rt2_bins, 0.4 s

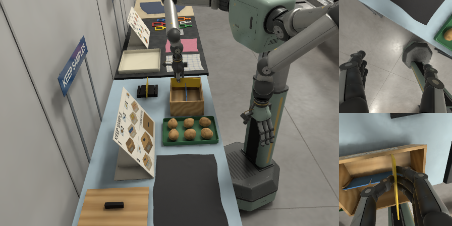R 395 -253 145, -8 -12 -99, -48 -86 15, 0, tips 0 -9 144, 23 6 147, 0 6 146, -23 6 147. L 348 439 230, 0 0 -100, 0 -100 0, 126, tips 0 76 145, 23 -74 147, 0 -74 147, -23 -74 147. Base. Camera 1027 1154 1052, -29 -74 -60, -91 40 -5

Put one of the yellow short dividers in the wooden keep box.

0 129 130 109 126 128 141 255 128 128 128 128 128 128 128 128 128 128 128 128 128 128 128 128 128 128 0 128 128 128 128 128 128 128 128 128 128 128 128 128 128 128
